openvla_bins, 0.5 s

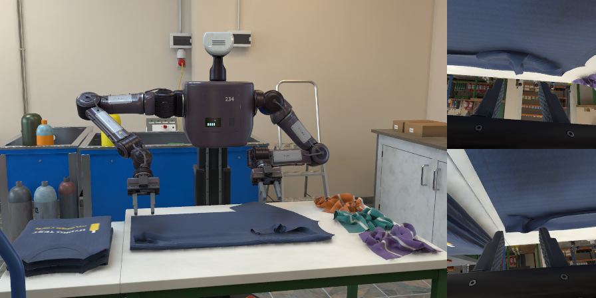R -271 211 1614, 12 82 -56, 98 -3 18, 45. L 176 174 1737, 14 71 -69, 98 -3 17, 45. Base. Camera 1349, 0 -99 -16

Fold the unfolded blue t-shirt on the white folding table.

128 128 128 128 128 128 105 138 129 72 154 127 133 105 128 128 128
